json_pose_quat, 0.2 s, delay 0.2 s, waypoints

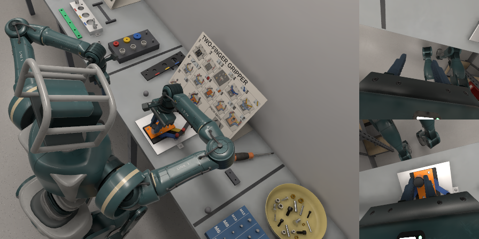R 357 -63 888, -28 8 -96, 27 96 0, 24. L 325 225 906, 0 0 -100, -26 -97 0, 65. Base. Camera -166 -463 1995, 47 27 -84, 65 -75 13
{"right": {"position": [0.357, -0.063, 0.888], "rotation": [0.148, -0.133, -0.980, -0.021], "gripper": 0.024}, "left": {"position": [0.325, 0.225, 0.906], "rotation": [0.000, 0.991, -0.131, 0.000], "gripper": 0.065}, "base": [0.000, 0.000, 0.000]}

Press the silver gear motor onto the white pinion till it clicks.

{"right": {"position": [0.356, -0.062, 0.875], "rotation": [0.150, -0.133, -0.979, -0.021], "gripper": 0.000}, "left": {"rotation": [0.000, 0.991, -0.131, -0.001]}}
